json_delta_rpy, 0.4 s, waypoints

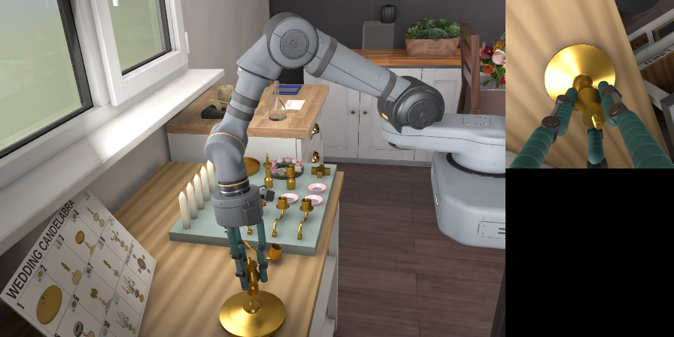R 521 173 104, -15 14 -98, -96 -24 11, 37. Camera 263 933 746, 27 -86 -43, -96 -27 -7

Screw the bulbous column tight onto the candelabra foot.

{"arm": {"position": {"x": -1.3, "y": 2.9, "z": -8.0}, "rotation": {"roll": 0.5, "pitch": -0.1, "yaw": 0.6}, "grip": 0.20}}
